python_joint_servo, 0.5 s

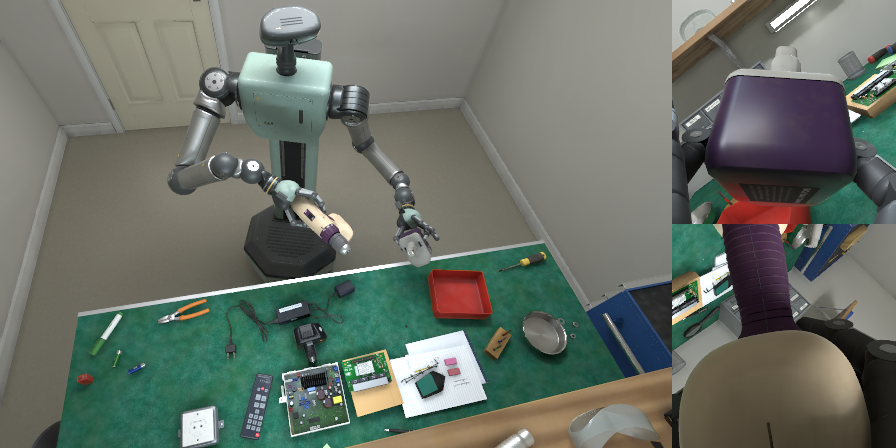R joints 55 17 -40 117 -62 -26 37, 513 160 1157, 34 88 -34, -58 48 66, 39, tips 0 -34 144, 23 17 145, 0 23 147, -23 29 146. L joints -29 9 43 120 -24 11 77, 468 501 998, 98 7 16, 16 -73 -66, 62, tips 0 39 144, 23 -84 143, 0 -40 145, -23 -78 146. Torso joints 724. Camera 1168 194 2083, -56 3 -83, -8 99 9
right.servo_j([0.960, 0.288, -0.705, 2.046, -1.086, -0.455, 0.653])
right.gripper.move(0.039)
right.move_thumb(0.000, -0.034, 0.144)
right.move_index(0.023, 0.017, 0.145)
right.move_middle(0.000, 0.023, 0.147)
right.move_ring(-0.023, 0.029, 0.146)
left.servo_j([-0.507, 0.161, 0.755, 2.090, -0.427, 0.185, 1.348])
left.gripper.move(0.062)
left.move_thumb(0.000, 0.039, 0.144)
left.move_index(0.023, -0.084, 0.143)
left.move_middle(0.000, -0.040, 0.145)
left.move_ring(-0.023, -0.078, 0.146)
torso.move(0.724)

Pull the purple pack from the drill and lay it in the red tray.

right.servo_j([0.956, 0.294, -0.701, 2.059, -1.081, -0.455, 0.649])
right.gripper.move(0.024)
right.move_thumb(0.000, 0.015, 0.118)
right.move_index(0.023, -0.008, 0.133)
right.move_middle(0.000, -0.006, 0.134)
right.move_ring(-0.023, 0.000, 0.135)
left.servo_j([-0.417, 0.589, 0.889, 1.815, -0.683, 0.079, 1.788])
left.gripper.move(0.048)
left.move_thumb(0.000, -0.010, 0.121)
left.move_index(0.023, -0.089, 0.139)
left.move_middle(0.000, 0.031, 0.097)
left.move_ring(-0.023, -0.079, 0.145)
